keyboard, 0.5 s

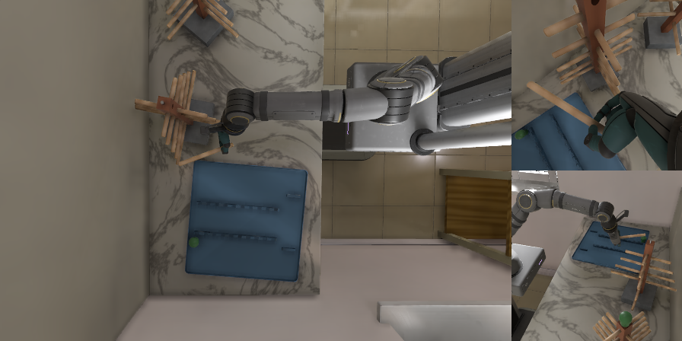R -71 838 29, -10 60 -80, -23 77 60, 1, tips 15 28 90, 15 47 92, 5 38 53. Base. Camera 1106, 3 100 -3, 100 -3 0

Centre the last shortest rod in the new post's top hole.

> d33 r36 w34 k13 e15 l3 x1 thumb 0 3 -2 index 1 -3 -2
